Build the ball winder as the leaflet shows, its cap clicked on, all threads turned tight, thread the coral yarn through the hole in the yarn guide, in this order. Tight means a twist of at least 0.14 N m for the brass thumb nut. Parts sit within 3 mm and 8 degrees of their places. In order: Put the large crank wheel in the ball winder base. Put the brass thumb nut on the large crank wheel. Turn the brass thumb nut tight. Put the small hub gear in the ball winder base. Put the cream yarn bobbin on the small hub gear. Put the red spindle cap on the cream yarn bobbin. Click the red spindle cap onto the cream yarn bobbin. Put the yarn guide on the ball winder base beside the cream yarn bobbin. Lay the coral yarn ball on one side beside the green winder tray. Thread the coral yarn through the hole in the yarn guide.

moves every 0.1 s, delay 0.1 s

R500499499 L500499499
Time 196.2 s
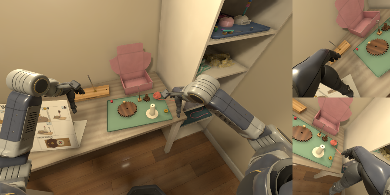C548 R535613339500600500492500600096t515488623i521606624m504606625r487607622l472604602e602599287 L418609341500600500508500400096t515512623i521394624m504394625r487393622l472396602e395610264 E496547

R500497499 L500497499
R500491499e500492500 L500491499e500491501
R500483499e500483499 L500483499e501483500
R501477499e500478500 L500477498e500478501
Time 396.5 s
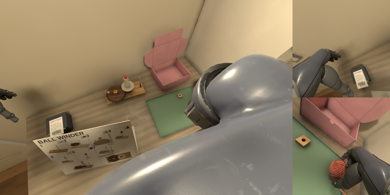C562 R598690366500600500455501589043t516508625i515587626m506544574r490540566l479539559e557626294 L374604292500600500555500416096t515512623i521394624m504394625r487393622l472396602e391605213 E467562

Ri500491500l501500497
Rt500509500i500491500m500500497r500500497
Rm500500497r500500497l501501498
R500500499m500500497l500500498
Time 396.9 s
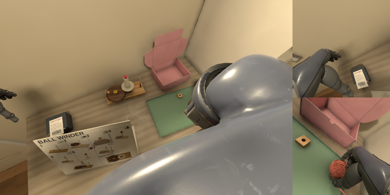C562 R598690366500600500455501589039t515510625i515584626m506544571r490540563l479539556e557626294 L374604292500600500555500416096t515512623i521394624m504394625r487393622l472396602e391605213 E467562

Rm500500497r500500497l500500498
R500498499m500500497r500501497l500500498
R500488499501500500500
R497477498501500501500t501508499i501492499m500500497r500501497l500501498
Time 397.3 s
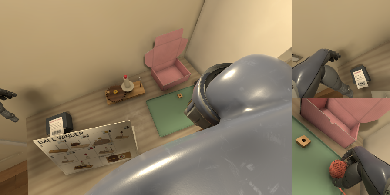C562 R597689366500600500455501589038t515511625i515583626m506544567r490540559l479540554e557626294 L374604292500600500555500416096t515512623i521394624m504394625r487393622l472396602e391605213 E467562

R486471490503497503500
R473469480504493505500
R465469474505490506500t500508500i500492500m500501498r500501499l500501499
R462470471505488506500
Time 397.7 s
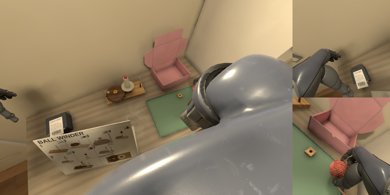C562 R589677360495600504449494586036t516512624i515582625m506544564r490541557l478541552e552629289 L374604292500600500555500416096t515512623i521394624m504394625r487393622l472396602e391605213 E467562

R461470471505488507500t500510499i500491499r500501499l500501499
R461470471505488508500
R461471471505488508500
R461471471505488507500i501491500r500502499
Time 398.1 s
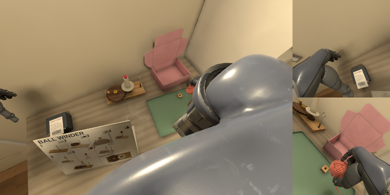C562 R571663348484598511435482574035t515513624i515581625m506545563r490542556l478542551e544632280 L374604292500600500555500416096t515512623i521394624m504394625r487393622l472396602e391605213 E467562

R460470471505488507500
R460470471505488508500
R461471471505488508500
R463472472505489507500
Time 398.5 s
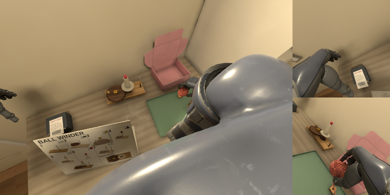C562 R553650336473595515426469560034t515514624i515580626m506545563r490543555l478542551e536633271 L374604292500600500555500416096t515512623i521394624m504394625r487393622l472396602e391605213 E467562

R474481481503493506500
R487490490501496504500
R493494494501497502500e502500493
R495495494501497502500e503500491
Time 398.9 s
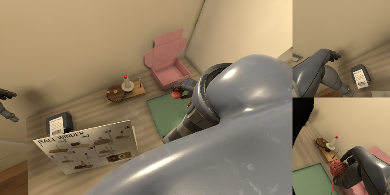C562 R543643329465592516423462551033t515515624i515580626m506545563r490543555l478542551e532633265 L374604292500600500555500416096t515512623i521394624m504394625r487393622l472396602e391605213 E467562

R493493493501497502500t501509499i501491499e503499490
R493493493501498502500
R493494494501498502500
R493494495501498501500
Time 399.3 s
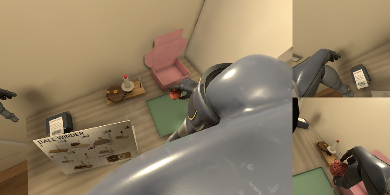C562 R540640326462591516422460548032t515515624i516579625m506545563r490543555l478542551e532632261 L374604292500600500555500416096t515512623i521394624m504394625r487393622l472396602e391605213 E467562

R493495494501498501500
R492494494501497502500
R483487487503494503500
R471477478504491505500
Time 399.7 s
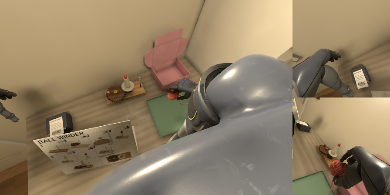C562 R535637324460590516421457543031t515515624i516579625m506545563r490543555l478542551e532632258 L374604292500600500555500416096t515512623i521394624m504394625r487393622l472396602e391605213 E467562

R464471473505490507500e504492465
R462469472505489507500e513488459
R465466474505490506500e519488465
R470463479504492505500e522490476
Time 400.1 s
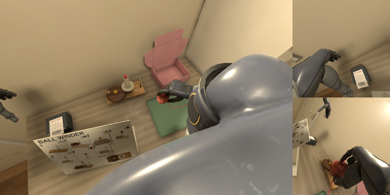C562 R519624312450585515419448527031t515516624i516578625m506545563r490543555l478542551e534628244 L374604292500600500555500416096t515512623i521394624m504394625r487393622l472396602e391605213 E467562

R482489491500499500500e522487475
R495528506495507494500e516482470
R503550514493512490500e509483474
R505555515494513488500e505487481
